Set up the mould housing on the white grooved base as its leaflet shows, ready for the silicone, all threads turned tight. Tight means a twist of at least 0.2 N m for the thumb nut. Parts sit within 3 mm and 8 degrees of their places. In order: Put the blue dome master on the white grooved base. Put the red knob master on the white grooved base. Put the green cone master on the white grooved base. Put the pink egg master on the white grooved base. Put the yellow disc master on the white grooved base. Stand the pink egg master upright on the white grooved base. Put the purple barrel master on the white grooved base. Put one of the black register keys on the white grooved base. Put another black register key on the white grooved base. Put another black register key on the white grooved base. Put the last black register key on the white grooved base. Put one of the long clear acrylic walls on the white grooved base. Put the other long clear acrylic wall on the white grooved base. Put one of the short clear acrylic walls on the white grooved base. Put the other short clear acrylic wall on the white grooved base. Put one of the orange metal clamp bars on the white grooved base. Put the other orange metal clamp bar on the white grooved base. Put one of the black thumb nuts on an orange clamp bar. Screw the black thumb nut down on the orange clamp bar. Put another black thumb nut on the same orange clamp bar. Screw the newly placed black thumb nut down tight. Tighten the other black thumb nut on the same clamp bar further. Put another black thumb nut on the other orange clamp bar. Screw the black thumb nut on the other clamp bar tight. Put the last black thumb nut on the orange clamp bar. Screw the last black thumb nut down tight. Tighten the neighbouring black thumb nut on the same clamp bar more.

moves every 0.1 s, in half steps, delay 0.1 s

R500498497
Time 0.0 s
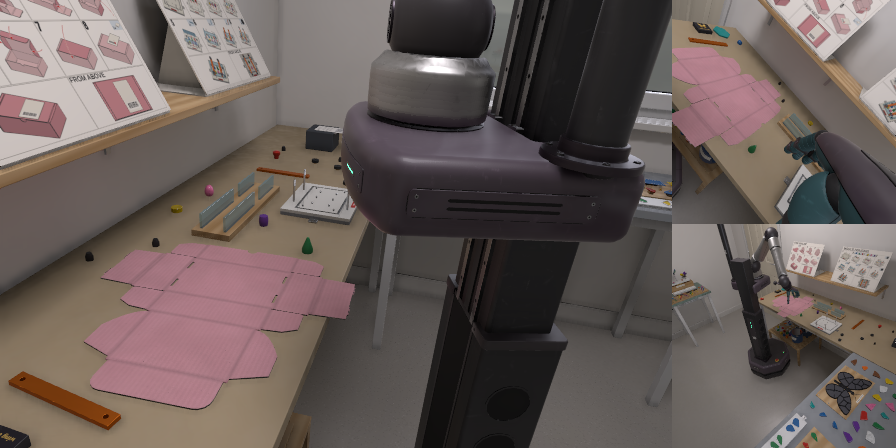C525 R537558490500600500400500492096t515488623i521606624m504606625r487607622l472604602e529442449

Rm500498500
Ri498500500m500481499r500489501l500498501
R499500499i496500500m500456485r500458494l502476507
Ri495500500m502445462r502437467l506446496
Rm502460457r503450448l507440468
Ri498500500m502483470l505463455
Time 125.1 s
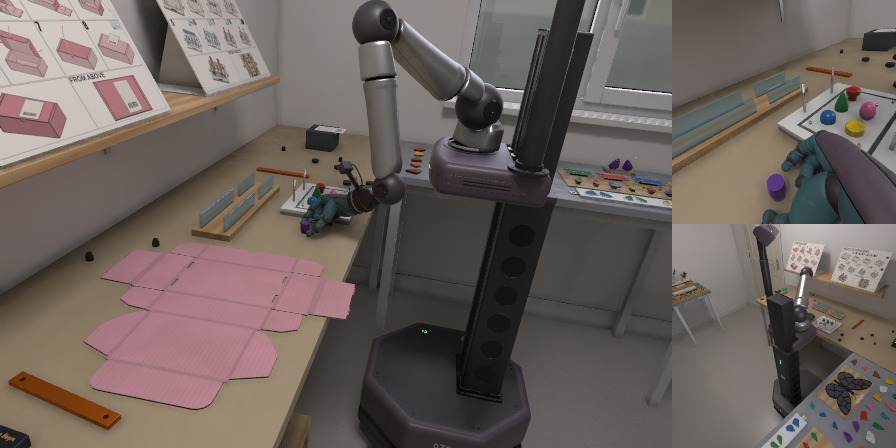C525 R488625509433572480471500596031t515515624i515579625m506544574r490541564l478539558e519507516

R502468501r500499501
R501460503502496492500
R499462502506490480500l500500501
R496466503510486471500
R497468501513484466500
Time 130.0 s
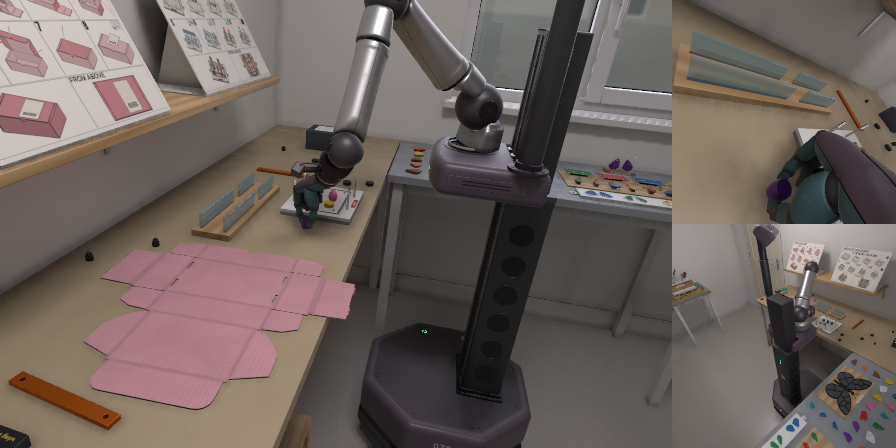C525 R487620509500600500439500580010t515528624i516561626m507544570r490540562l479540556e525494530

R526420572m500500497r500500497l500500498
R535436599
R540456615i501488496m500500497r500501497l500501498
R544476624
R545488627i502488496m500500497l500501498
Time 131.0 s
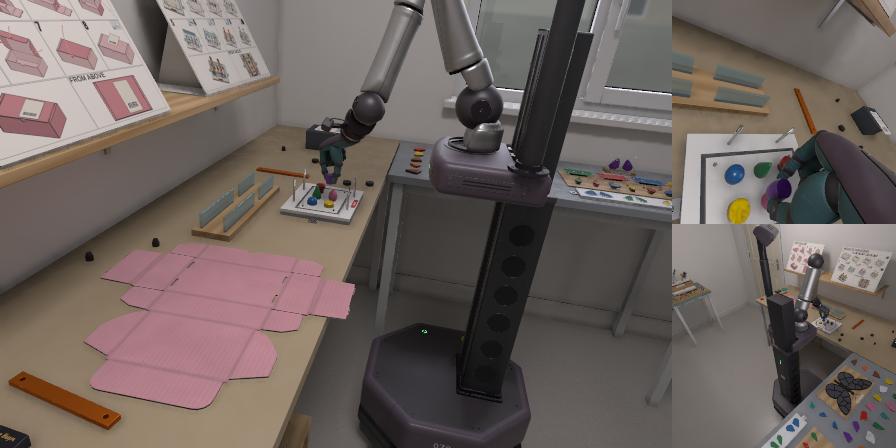C525 R501606552500600499439501580010t515528624i516561626m507545563r490541557l478542551e549474550

R529540575
R518548548
R510546523
R505534507
R502520501
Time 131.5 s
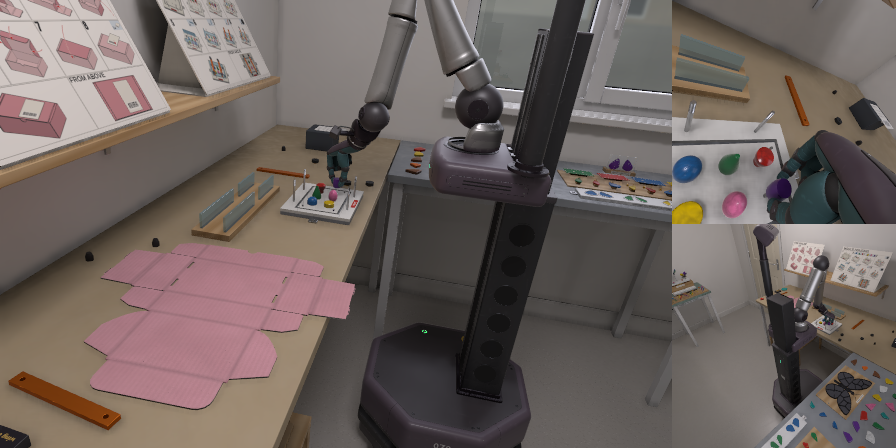C525 R506615565500600499439501580010t515528624i516561626m507545563r490543556l478542551e545477557

hold
hold
R502498501
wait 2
R502502501
R502506501
R502510501
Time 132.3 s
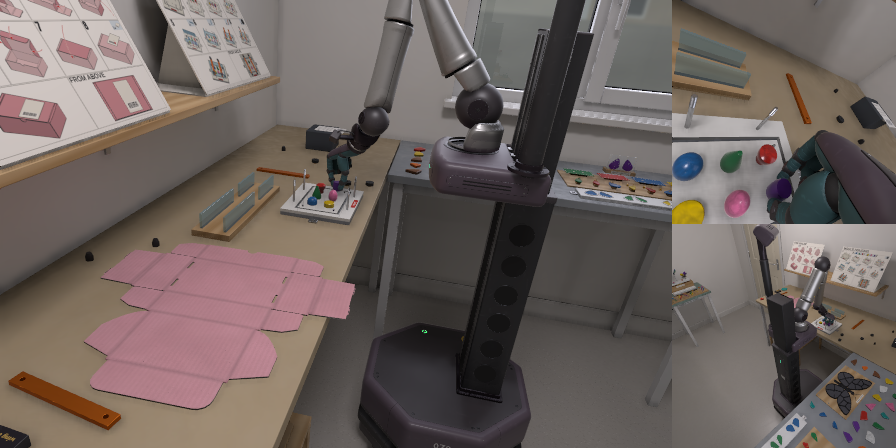C525 R506617565500600500439500580010t515528624i516561626m507545563r490543556l478542551e541480558

R502512501t502512497
R502514501
R502512501
R502510501
hold
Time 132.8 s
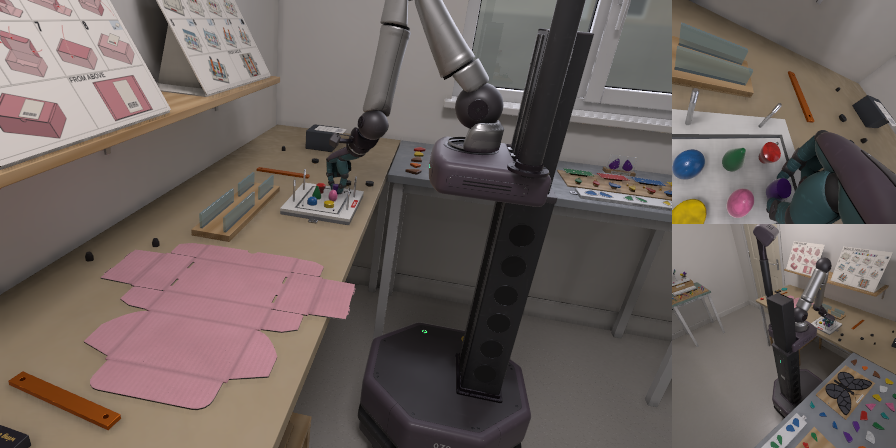C525 R506619565500600500439500580010t516528624i516561625m507545563r490543556l478542551e539482559

hold
hold
hold
Rt501506499i501494499
Rt500499500i500499500
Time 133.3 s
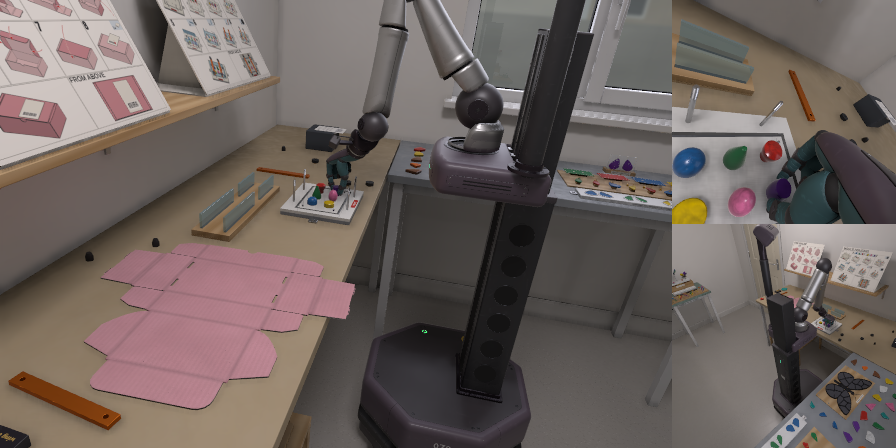C525 R506620565500600500439501580011t516527624i516561625m507545563r490543556l478542551e538482559

Rt500498500i500502500
Rt500496500i500504500
Rt500491500i500513500m500500502r500499502l500499501
Rm500501504r500497503l501498505
Rt499497500m500498508r500499505l500499504
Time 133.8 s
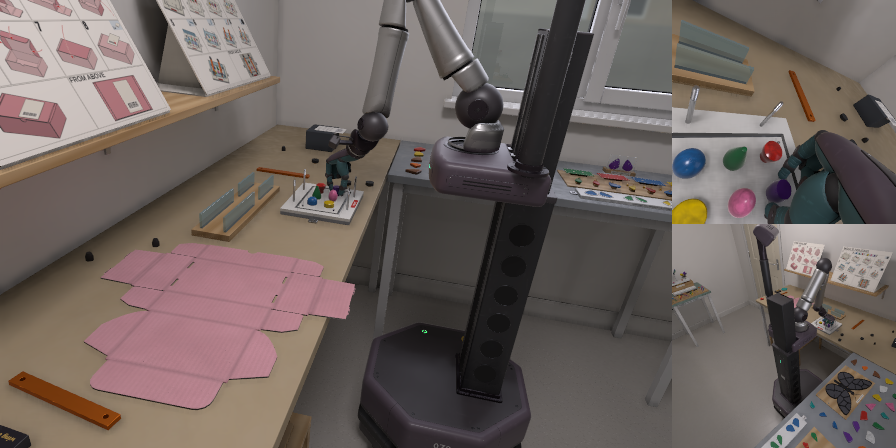C525 R506620565500600500439500580022t515520625i516570626m507545564r490542557l478541551e538482559

Rm500498508r500499503l501498504
Ri499500500r500500502l501499504
Rt500501500m499500503r500500502l501499504
Rr500500502
Rr500500502
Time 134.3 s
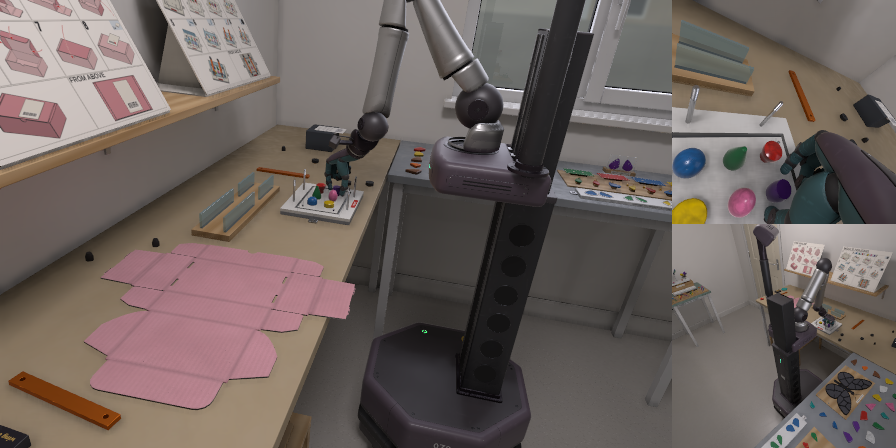C525 R506620565500600500439500580025t515519625i515574626m506543573r490541563l479539559e538482559

R503488499r500500502l500500501
R503472499r500500502
R496454512501498498500r500500502
R487444534505494494500
R472448567507490490500r500499501
R458462595511486488500
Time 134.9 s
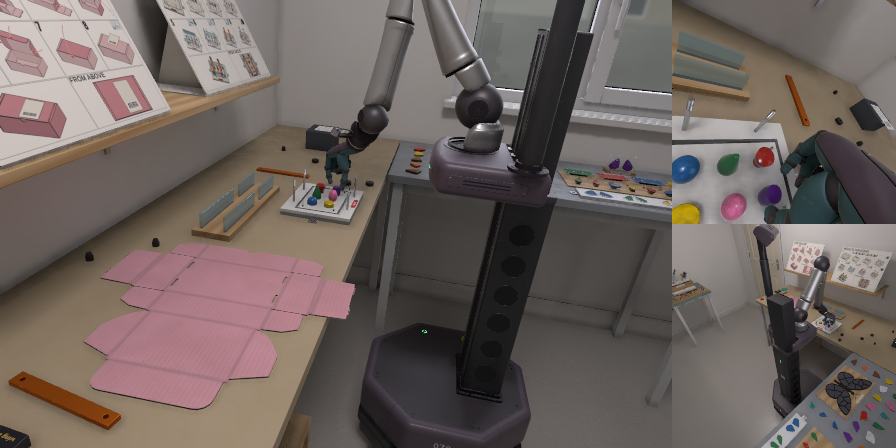C525 R505614567501600501439500579025t515519625i515574626m506543574r490541565l479539559e544477557

R450480616512486486500
R447492626514484487500
R446498627514484487500
R445498629514484487500e472528537
R445498629515484488500
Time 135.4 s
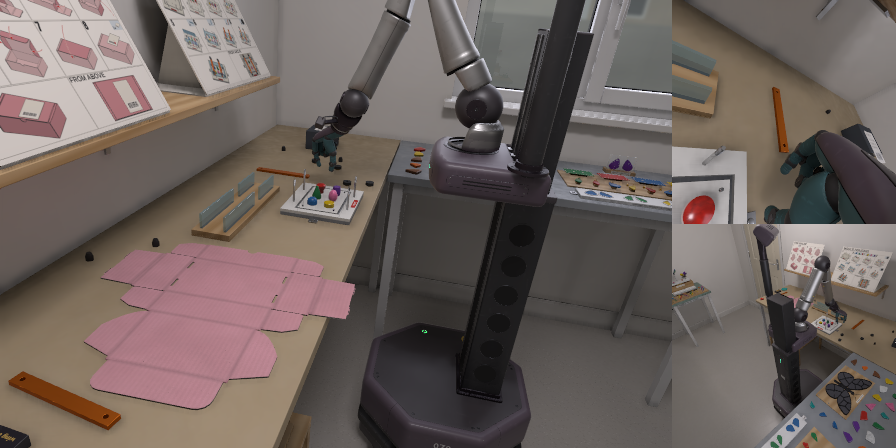C525 R495609589511599509431501572025t515519625i515574626m506543574r490540566l479539559e546477560

R445498629515484488500
R446500627515484488500
R446500627517484489500
R446500627517484489500m500500501
R446498627517484489500
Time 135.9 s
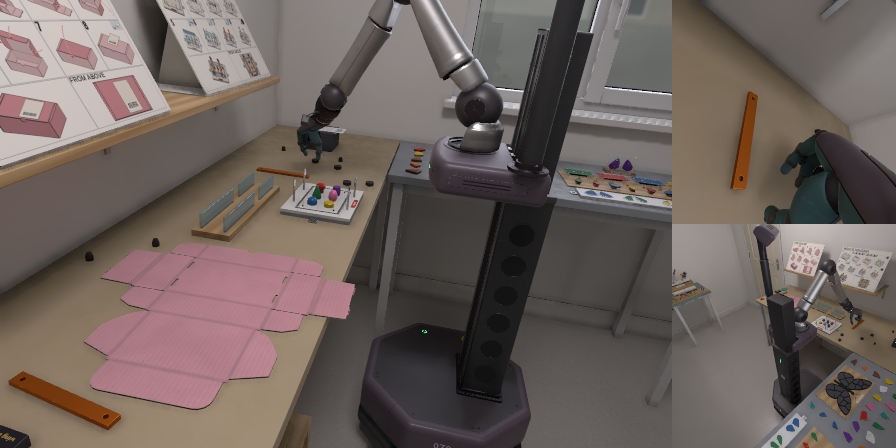C525 R483610619519596522422501563025t515519625i515574626m506543574r490540566l479539559e538486569

R446498627517484489500
R447498626517484489500
R447500626519484489500
R447500626518484491500
R446500627518482491500
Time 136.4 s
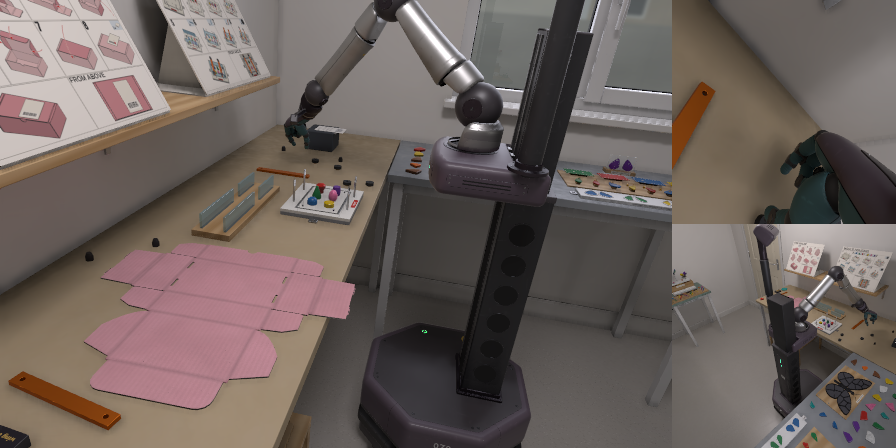C525 R473610644524591534417501555024t515519625i515574626m506543574r490540566l479539559e534495579

R446500627518482491500
R448502624518484491500
R450504620517484493500
R456510608517486493500
R462518591516488495500
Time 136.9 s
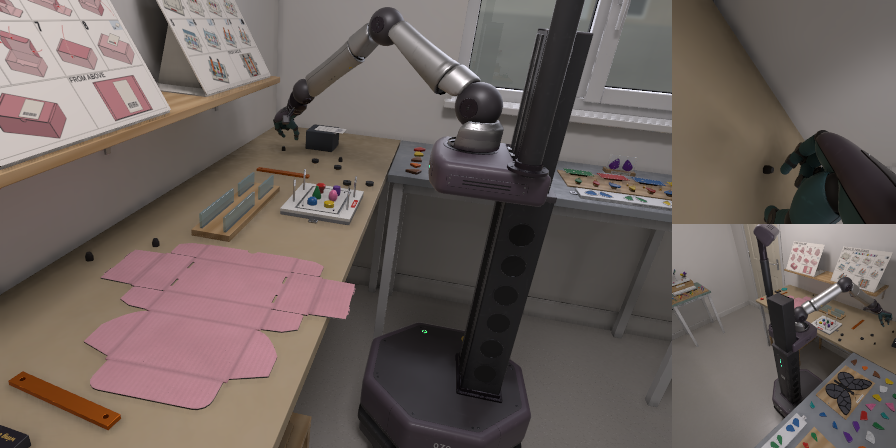C525 R461610670525584548411501545024t515519625i515574626m506543574r490540566l479539559e533512596

R472526567513490497500
R482530540508492497500
R492526520
R496516507
hold
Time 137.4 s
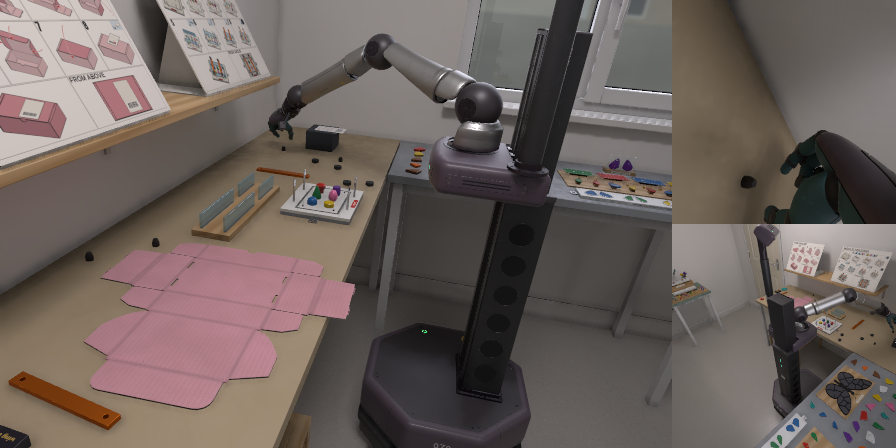C525 R456615685524580556408501539024t515519625i515574626m506543574r490540566l479539559e533528603

R499500497502500501500
hold
hold
hold
hold
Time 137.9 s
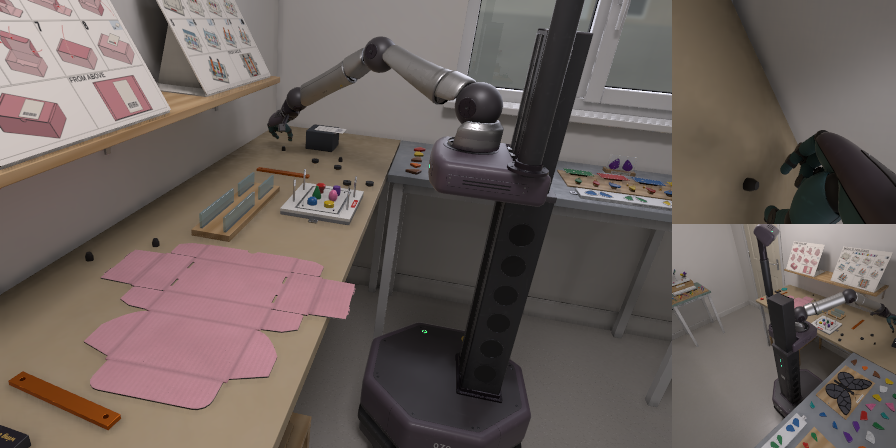C525 R455616685524579556408500539024t515519625i515574626m506543574r490540566l479539559e532529603

hold
R504498497
R505496496
hold
R502496496
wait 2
R501512498t500506500i500493500
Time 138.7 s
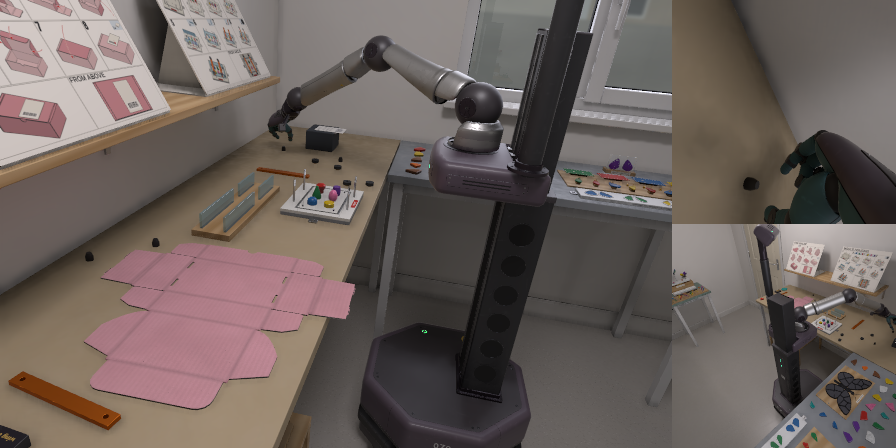C525 R455616685524579556408500539024t515519625i515574626m506543574r490540566l479539559e532528603

R502526496
R502540496t500505500i500492500
R502542496t500505500i500492500
R502538496t500505500i500492500
R502528496t500505500i501492500
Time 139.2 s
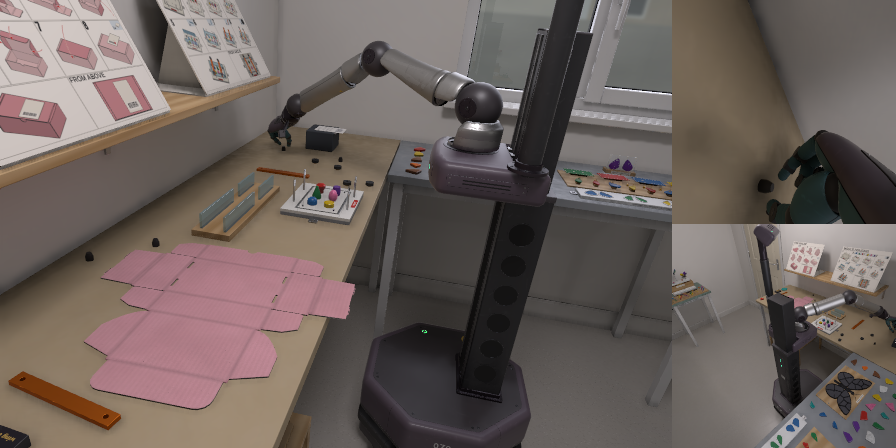C525 R455622685524579556408500539012t515527625i515564626m506543574r490540566l479539559e531532603

R501518498t500505500i501492500
R501508498t500505500i501492500
R501504498t500501500
Rt501505498i501493497m500500499
Rt502510497i502489496m500500497r500500497l501501498
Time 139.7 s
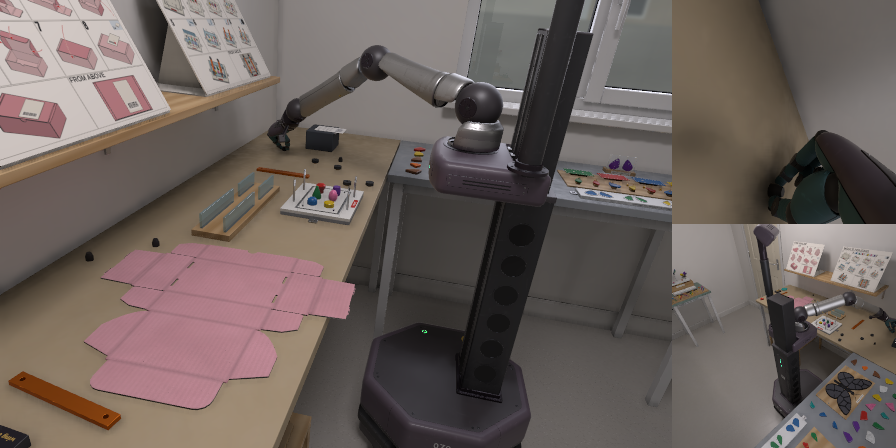C525 R455625684524579556408500539005t514530625i516556627m506543574r490540566l479539559e530535603

Rt502512496
Rm500500497r500500497l501500497
Rt502510497m500500497r500500497l500500497
R507494495m500500497e495490493
R513482489m500500497r500500497l500500498
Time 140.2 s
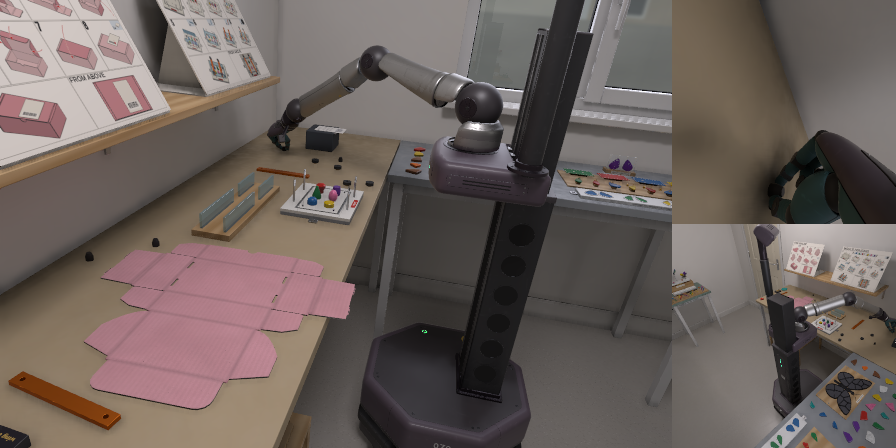C525 R455625684524579556408500539004t514531624i516556626m506543569r491540561l479539555e530535603

R524476470m501500497r500500497l500501498
R540476444
R551480414m500500497r499501498l500501498
R551478387500500500500
R545474373
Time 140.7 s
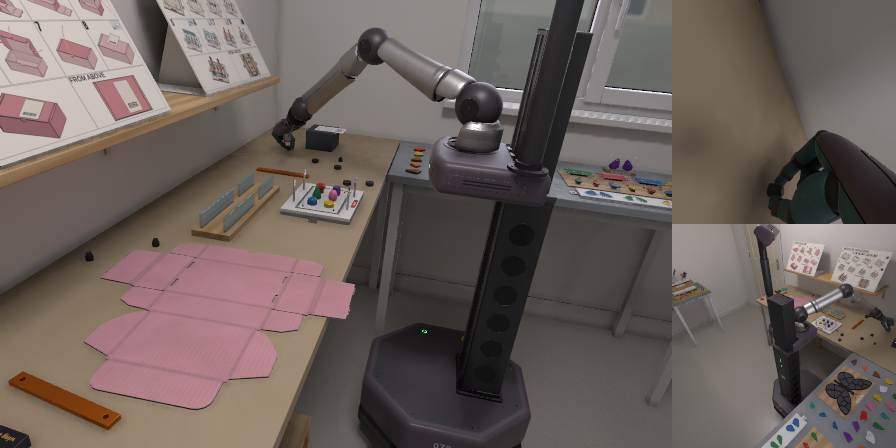C525 R461622675524579557408500538004t515531624i516556626m507543565r490540558l479541553e527523595

R535470363m500501498r500501499l500501499
R529470360
R526470358
R522470356m500501499r500501499l500500499
R520470355
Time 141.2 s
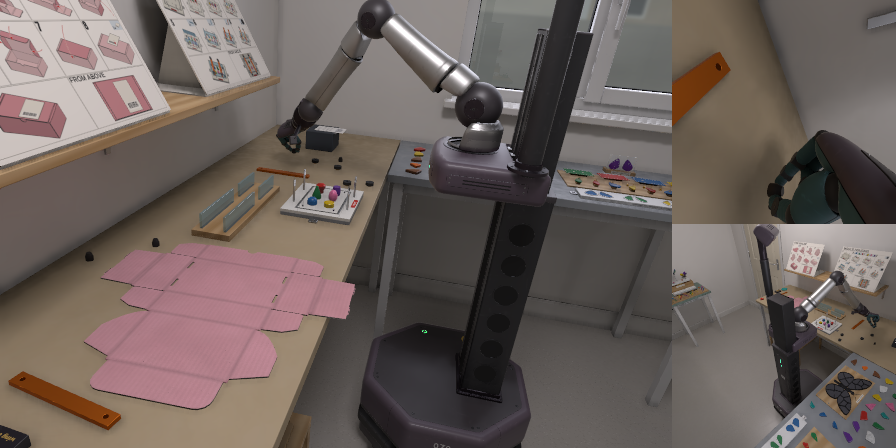C525 R468616647523579557408500539004t515531624i516556626m506545563r490541557l478542552e524505577

R519468357e518444435
R521468358
R520468360
R522470361
R520470360
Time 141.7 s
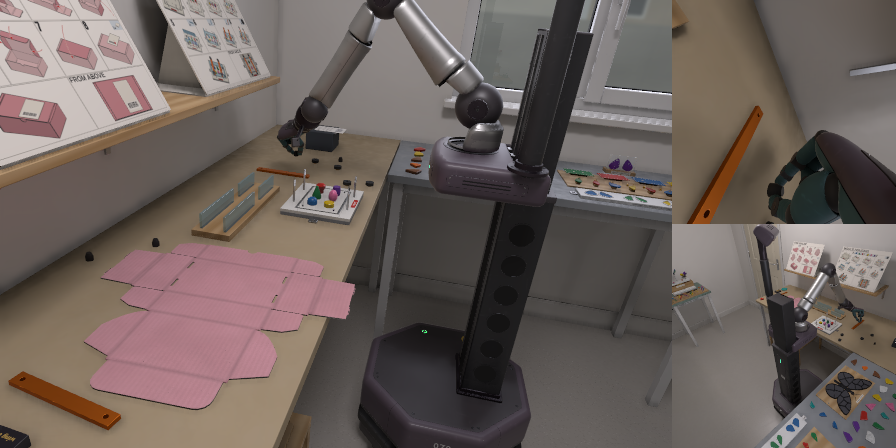C525 R472609614523579557408499539005t515531624i516556626m506545563r490542556l478541551e529491560

R522470361
R520468360t502510497r500501500
R521468362
R519470362
R521470362
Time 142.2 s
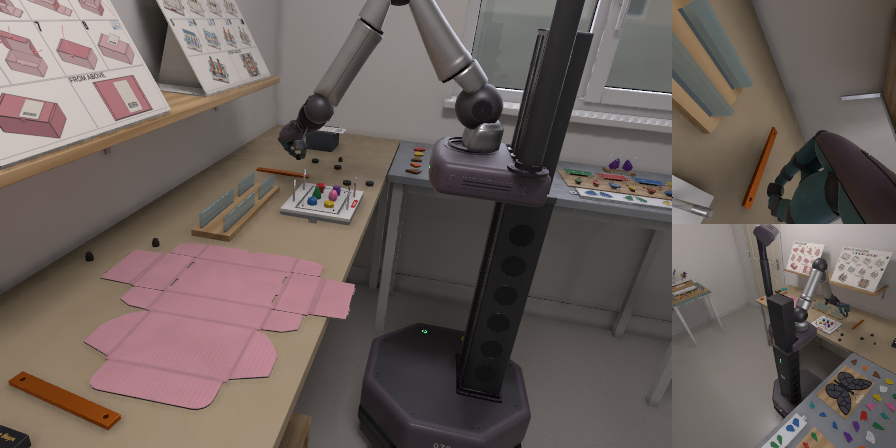C525 R475603588523579557408500539004t515531624i516556626m506545563r490543556l478541551e533485549

R522470361
R522470361
R522478361
R522492361
R519518371
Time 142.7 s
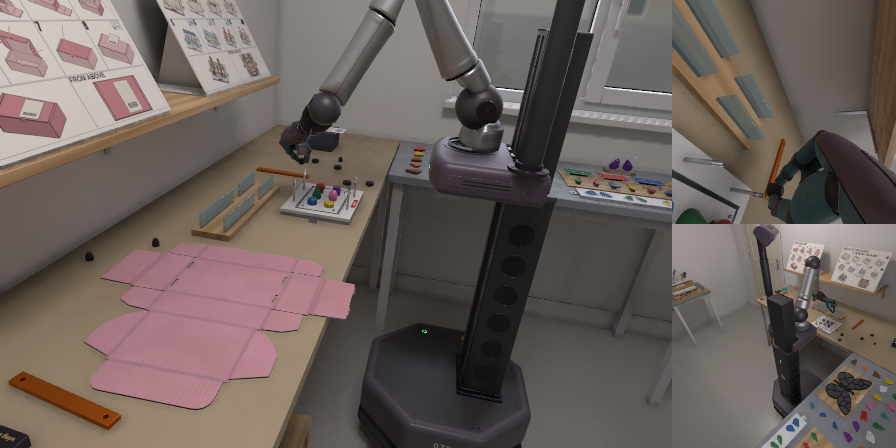C525 R480598556523579557408499539004t515531624i516556626m506545563r490543556l478541551e538480537

R516550389
R512574419
R509584451
R506578476
R505564491
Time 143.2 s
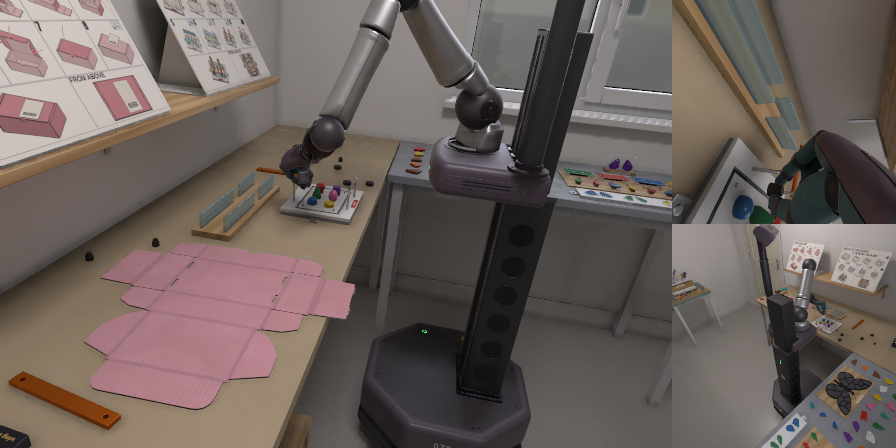C525 R482611539524579557408500539004t515531624i516556626m506545563r490543556l478541551e529490527

R503544499
R502522501
hold
hold
hold
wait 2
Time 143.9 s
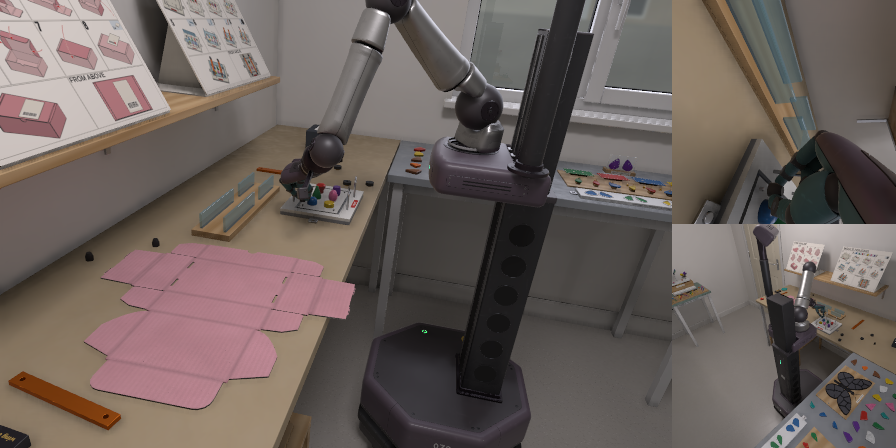C525 R482617539524579556408500539004t515531624i516556626m506545563r490543556l478541551e525494526

R501498503
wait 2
R503506504
R504510506
R504514506t502509498i501490496
R504514505
R504514502
R504512502
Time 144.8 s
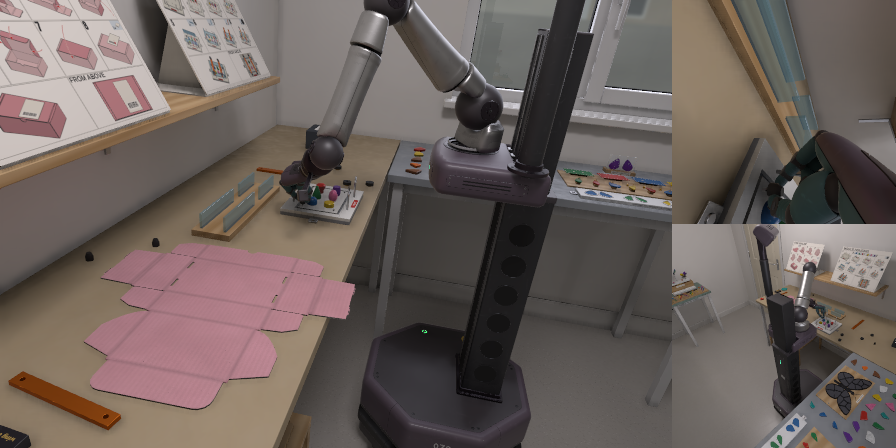C525 R482619539524579556408500539005t516531624i516555626m506545563r490543556l478541551e524496525

R502508501
R501506503
hold
hold
hold
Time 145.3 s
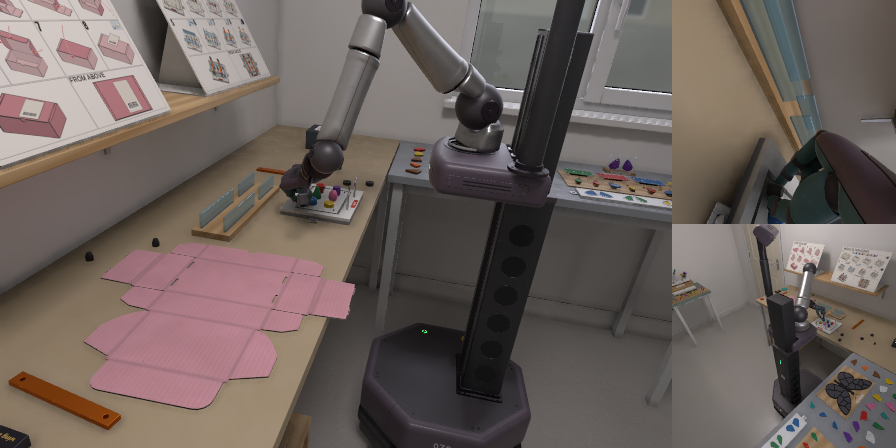C525 R482621539524579556408500539005t516530624i516555625m506545563r490543556l478541551e523497525

Rt501505499i501496499
Rt501500500i500501500
Rt500498500i500502500
Rt500496500i499504500
Rt500490500i499514500m500500502r500499502l500499501
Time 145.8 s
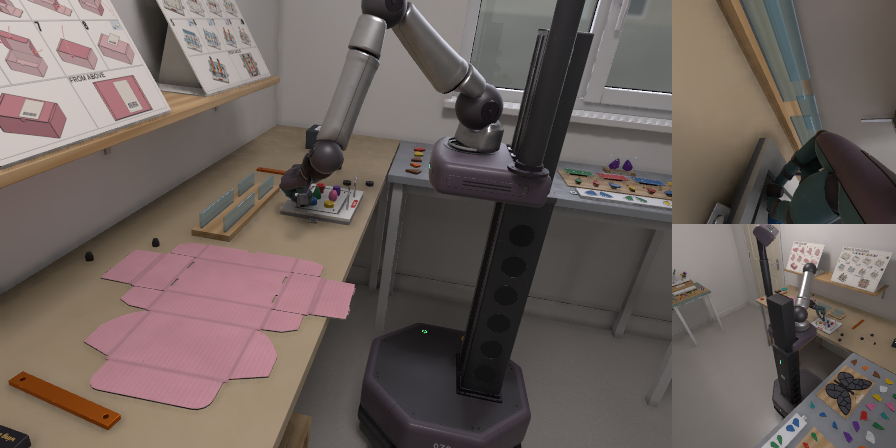C525 R482621539524579556408500539008t516528625i516556626m506545563r490543556l478541551e523497525

Rt500486500i499518500m500498507r500497503l501497503
Rt499492500i499514500m500499504r500498506l501498505
Rt500499500m500499506
Rt500503500i500501500m500500506r500500503
Rr500500502l500500502
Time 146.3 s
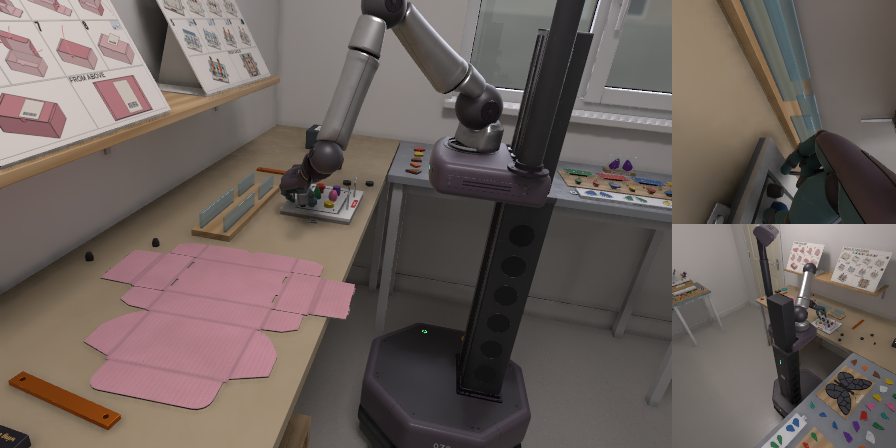C525 R482621539524579556408500539026t515518625i515574626m506544571r490540562l479539556e523497525

Rr500500502
Rm500500501r500500502l500500502
R502488501r500500502
R502470501496500503500r500500502l501500502
R493446492491498504500
R480426478480496508500
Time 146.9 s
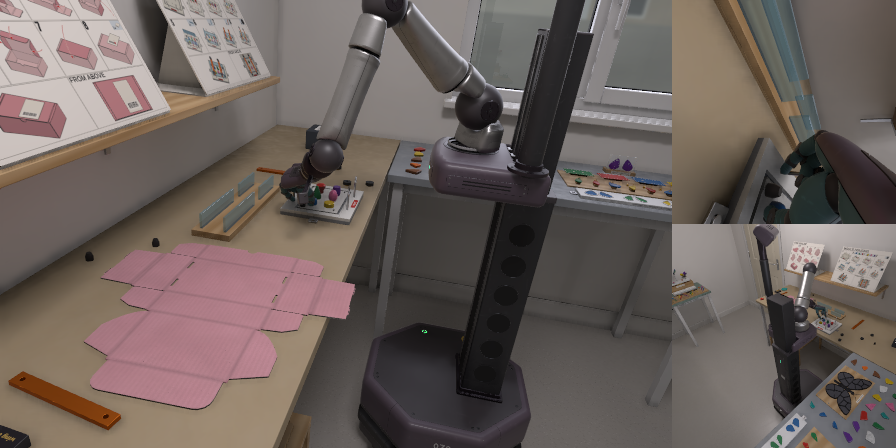C525 R482620539524579556408500539025t516519625i515574626m506544574r490540565l479539559e524496525

R455424457471496512500
R432436436463494515500
R412456417458494517500
R403472408455492517500
R401484404455494517500
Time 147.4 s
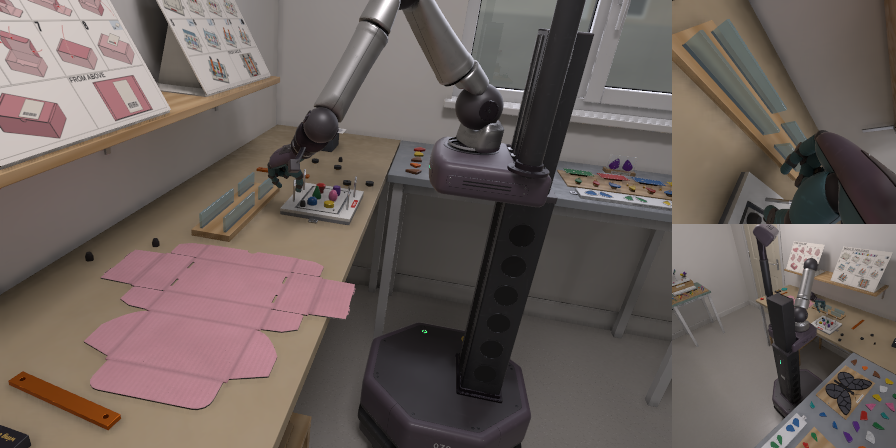C525 R470607527514592537406500535025t516519625i515574626m506544574r490540566l479539559e531487533

R401492404453492517500
R400496406454494515500e468532506
R397498407454492515500
R396502409454492515500
R395508410453492517500
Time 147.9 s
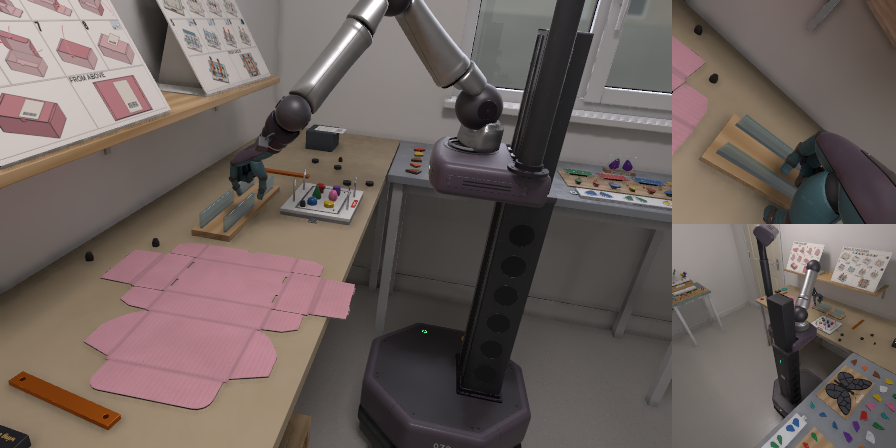C525 R448606506503600506405500531025t516519625i515574626m506544574r490540566l479539559e525493535

R392516417453494517500
R386526424454494515500
R386536433455494513500
R385546443455494513500
R394550457458494512500
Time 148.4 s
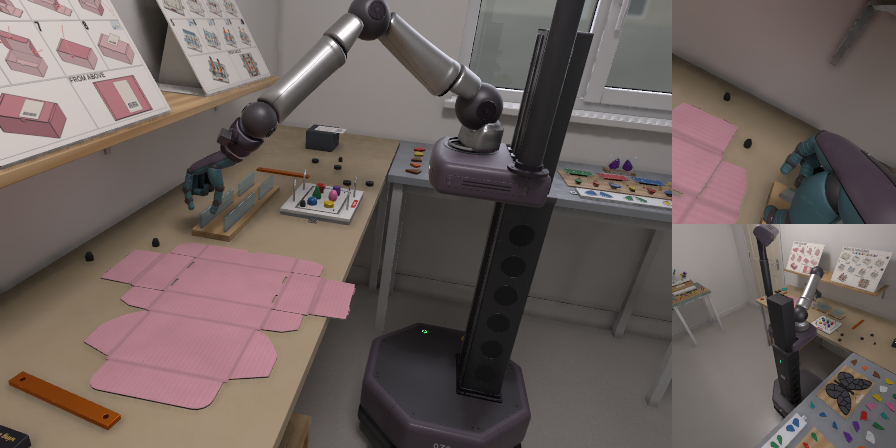C525 R426609489494597477403500526025t516519625i515574626m506544574r490540566l479539559e515506537

R407548466463494510500
R424540477470496510500
R443530484478498507500
R463520490487500504500
R482510495492500503500
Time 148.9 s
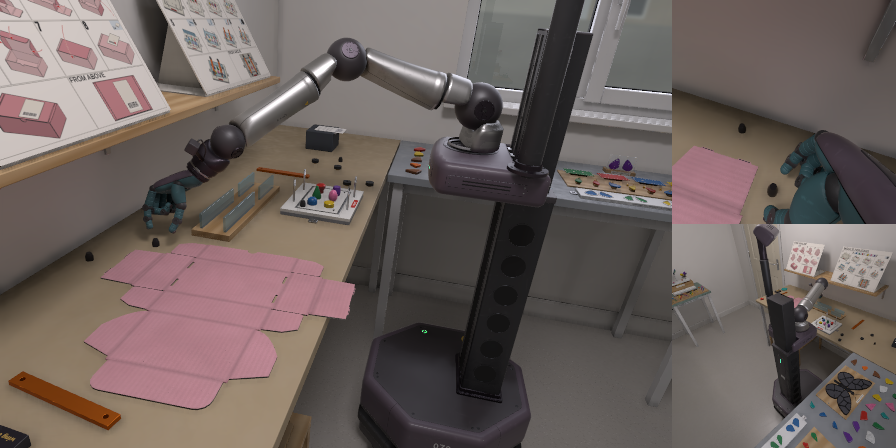C525 R406618480489588453403500522025t516519625i515574626m506544574r490540566l479539559e505533542

hold
hold
hold
hold
hold
R504508500t499506500i500494500
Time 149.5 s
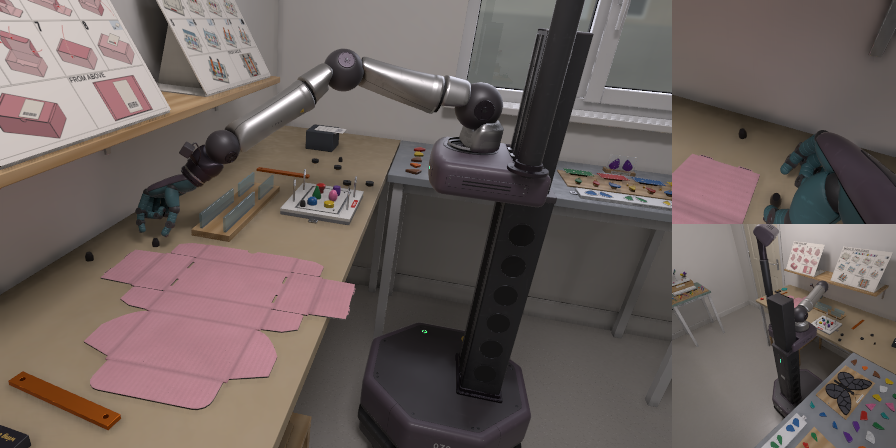C525 R404619480489586451403500522025t516519625i515574626m506544574r490540566l479539559e505535543

R505518498
R506526496t500505500i500493500
R505528498t500505500i500493500
R504524500t500505500i500493500
R504518500t500505500i500493500
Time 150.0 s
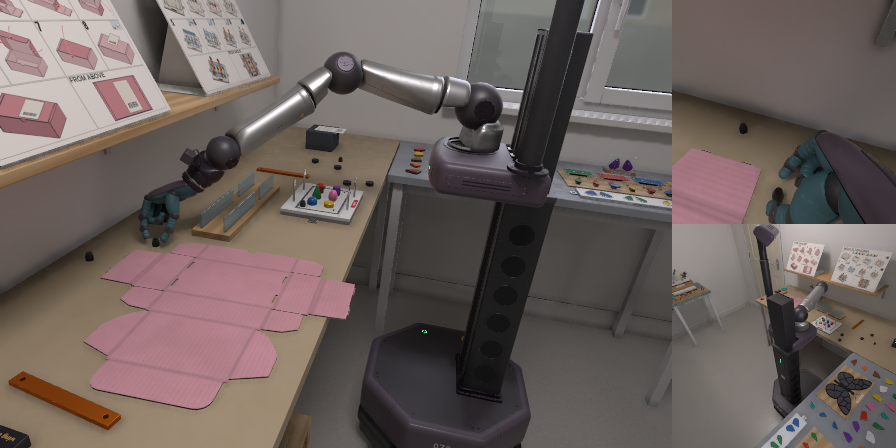C525 R405624479489586451403500522013t515527625i515565626m506544574r490540566l479539559e504537541

R504512500t500505500i501493500
Rt500505500i501493500
Rt500505500i501493500
Rt500503499i501496499
Rt500507498i501492497m500500499r500500499l500500499
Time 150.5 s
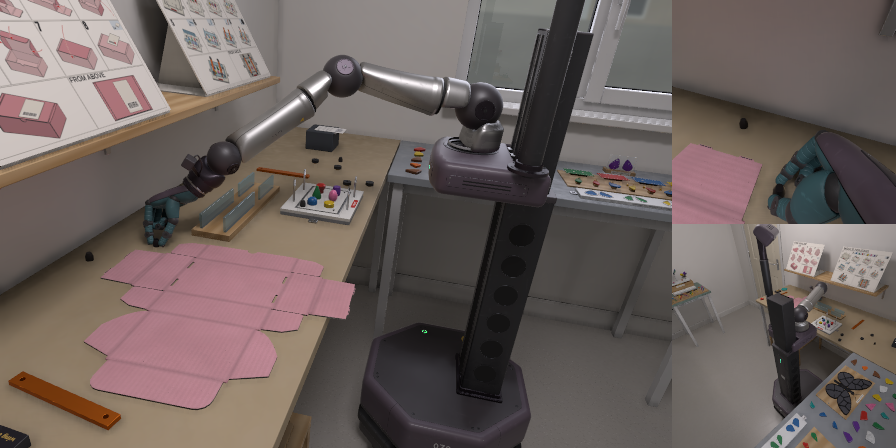C525 R405625479488586451403500522004t515531625i516558627m506544574r490540566l479539559e504538541

Rt500511496i501490495m500500497r500500497l500500497
hold
Rt500512497i502489497m500500497r500500497l501500497
R504492505m500500497r500500497l501501497
R508474506e504476505
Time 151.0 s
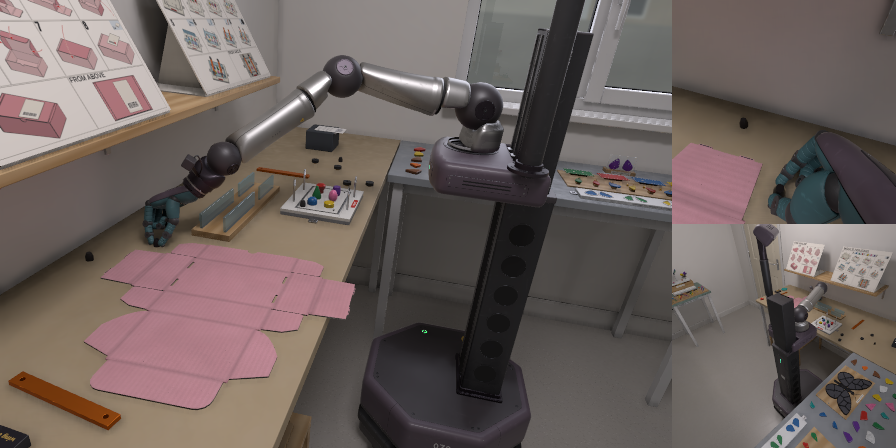C525 R405626479489586451403500522003t516532624i516557626m507544571r490540563l479539556e504538541

R524452510500498500500m500500497r500500497l500500498e510442507
R547428517t501508498i501491497m500500497l500500498
R571414528500496500500t501506499i500494498m500500497r499501498l500501499
R589406537500496500500m500500499l500501500
R598404546500494500500t501508498i501493498r499501500
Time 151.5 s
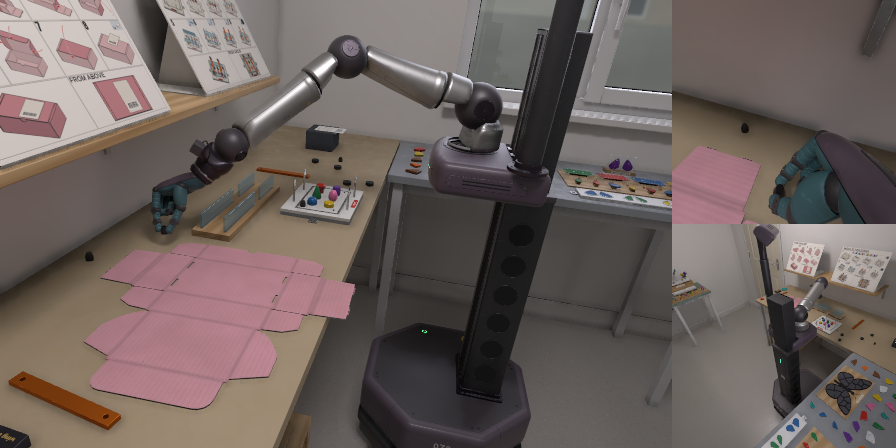C525 R413614482489586451402500521004t515532625i516557626m507544566r490541559l479540553e510517542

R604408556i501492497
R606418566501494498500t502510497i502491497r500501500
R607432580t502510497i502490496m500501499r500501499l500500499e588384487
R605450594501494498500t502511497i502489497m500501498r500501498l500501499e584404489
R602466604i501489496l500501498e577420495
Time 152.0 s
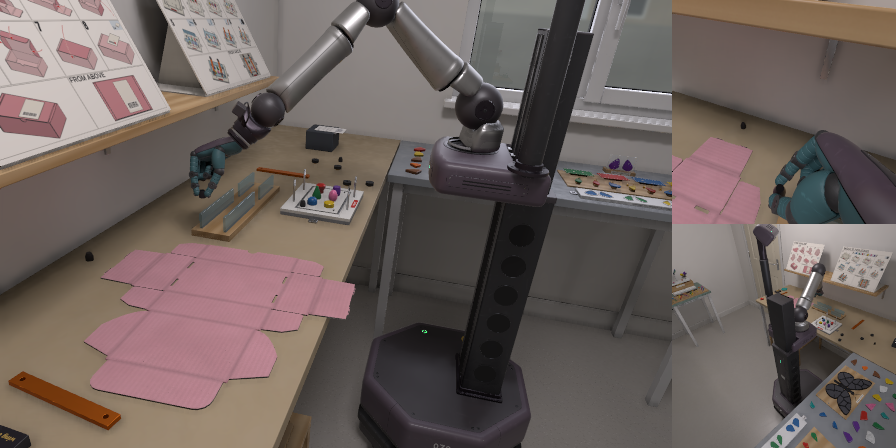C525 R431598493491587451402500518003t515532625i516557626m507544566r490542559l478541553e523495542

R598480611500494500500m500500498r500501498e563440521
R594490620500494500500
R590498623500494500500
R587500623500494500500
R586500623
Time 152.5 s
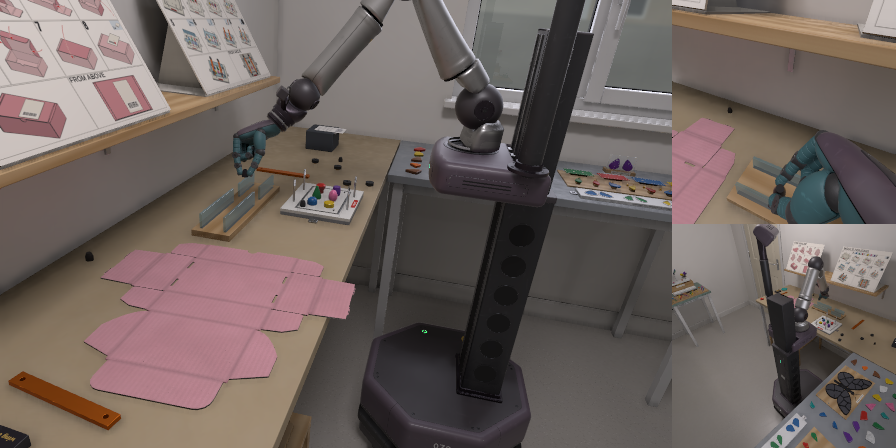C525 R450593516492587451401499515003t515532625i516556626m507545563r490543556l478542551e537481544

R584500622498494499500
R584500622t501508498i501492498
R585500623498494499500t501507498i501493498m500500501r500500501l501500501
R585500623500494500500t501506498i501494498m500499502r500499502l501499502
R585502623m500499503r500499503
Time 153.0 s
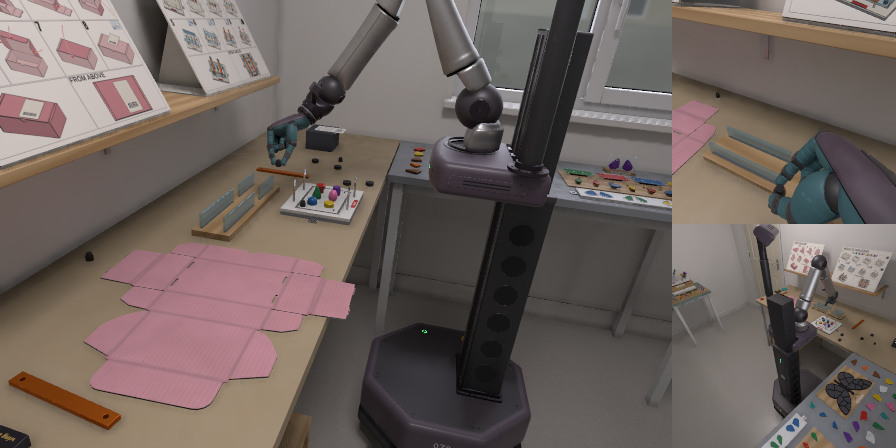C525 R468593541494586450401500511004t515532625i516557626m507545563r490543556l478542551e545477554

R584510622501494498500m500499503l500499502
R581524618
R575548608501494498500
R563574591
R547592567500496500500
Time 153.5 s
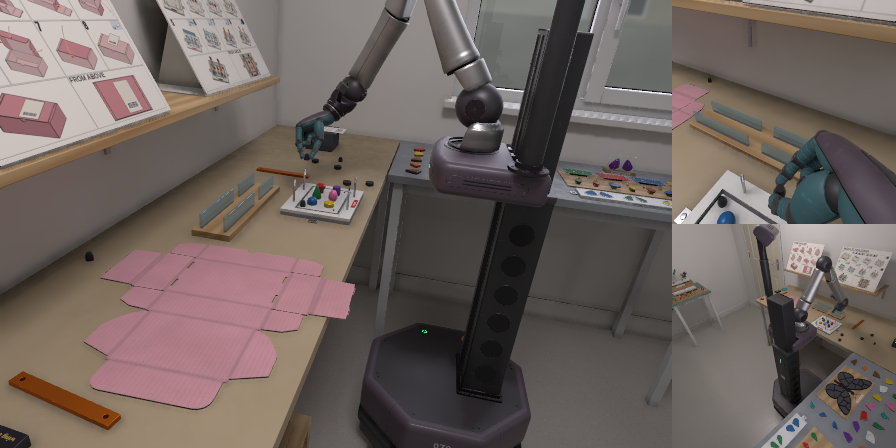C525 R486598568496587450400500507003t515532624i516557626m507543567r490542559l478540554e546479567

R529596540500496500500
R515584519
R508566506
R504544502
R502524501
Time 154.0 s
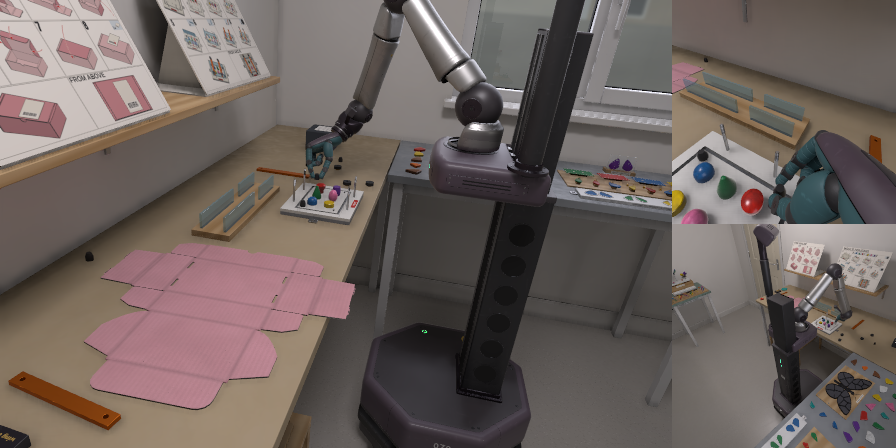C525 R491615575498586450400500505003t515532624i516557626m507543567r490542559l478540554e538490577

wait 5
R501498498
hold
hold
R502502496
R502506496
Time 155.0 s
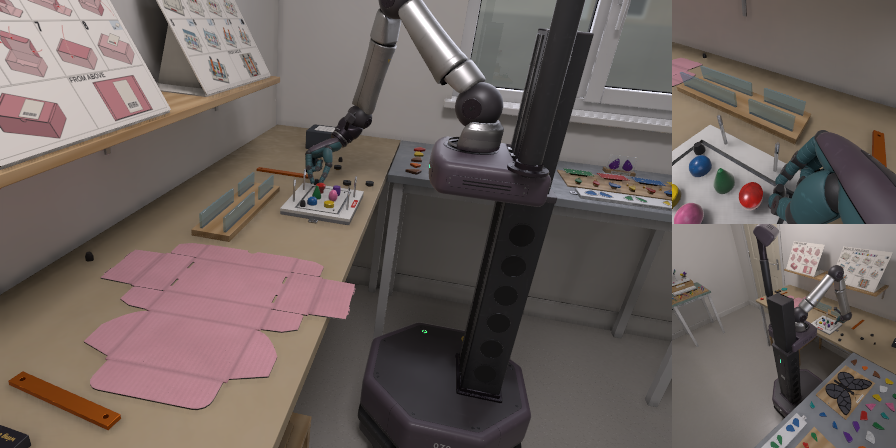C525 R491618575497587450400500505003t515532624i516557626m507543567r490542559l478540554e537492579

R504510497
R503510499
R503512499
R503512499
R503510499
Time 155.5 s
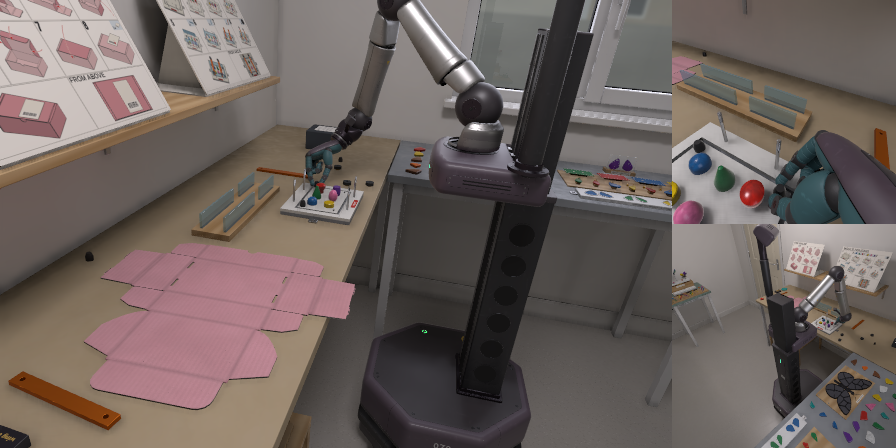C525 R491620575497587450400500505003t515532624i516557626m507543567r490542559l478540554e536494580

R500506500
hold
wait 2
Rt501503499i501497499
Rt500501500i500501500
Rt500498500i500502500
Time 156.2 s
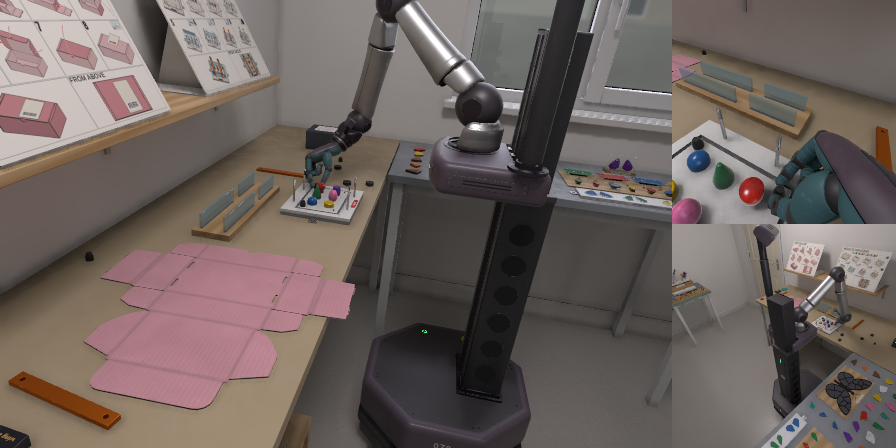C525 R491621575497587450400500505004t515531624i516557626m507544567r490542559l478540554e535495580

Rt500496500i499504500
Rt500490500i499513500m500500502r500499502l500500501
Rt500483499i499517499m500499503r500498503l501499503
Rt499483499m500499504r500498503l501498503
Rt499491499i499508499m500499503r500499503l501499503
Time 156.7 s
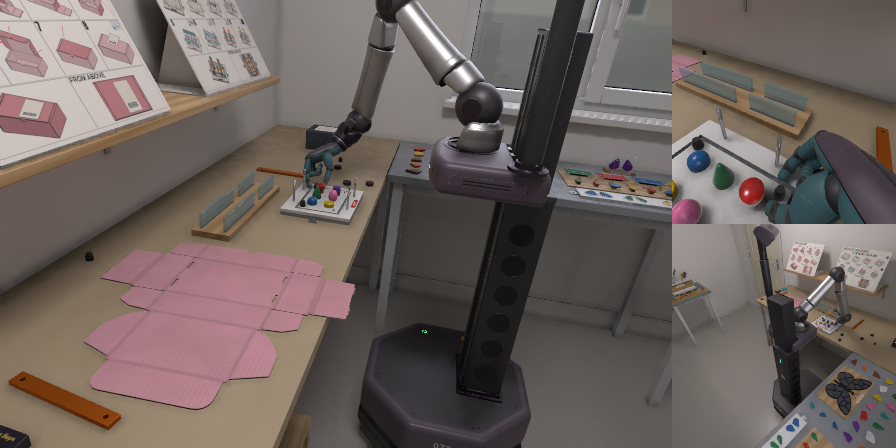C525 R491621575497587450400500505019t516521624i515568626m507543569r490541561l478540555e535495580

Rt500503500i500502500m500501504l500500502
R503498499t500506501i500499501r500500502
Rt500506501l500500502
Rt500502500i500499500r500501502
Rt500507499i501494499m500500499r500501500l501500500
